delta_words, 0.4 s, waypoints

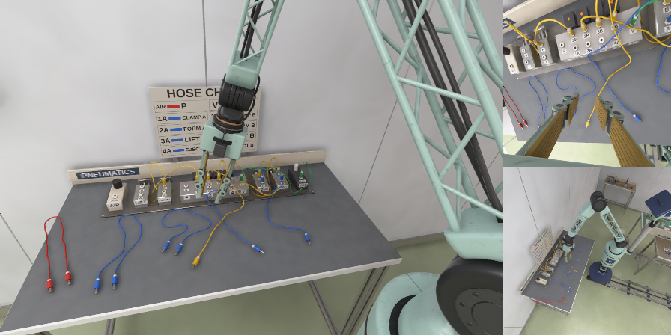R -108 566 682, -23 97 -7, 97 22 -11, 45. Base. Camera 721, 3 56 83, 100 -5 0

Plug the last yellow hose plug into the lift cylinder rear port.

R left 13 down 40 near 93 tipnear 27 cw 2 tipright 1
